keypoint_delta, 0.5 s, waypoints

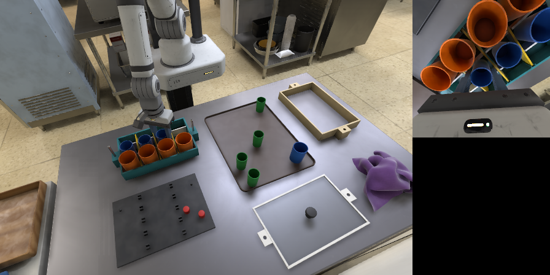R -208 587 518, 0 100 0, -96 0 29, 46. Base. Camera 649, -5 76 65, 100 7 0

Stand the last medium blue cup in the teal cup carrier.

R499495499509500498494501504 B500500500
